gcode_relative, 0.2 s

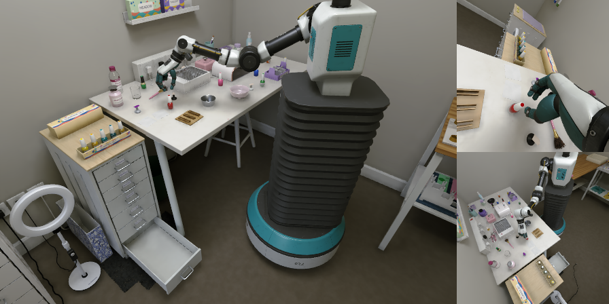R 709 -170 859, 4 2 -100, 86 50 4, 23, tips 15 28 125, 24 66 125, 6 66 126, -10 40 66, -21 39 60. Base. Camera 332 1071 1456, 5 -78 -62, -100 -7 1

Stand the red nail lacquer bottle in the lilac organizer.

G91 G1 X0.8 Y0.5 Z-0.8 A0.0 B0.0 C0.0 S23.7
M100 (base) -0.4 -0.2 0.0
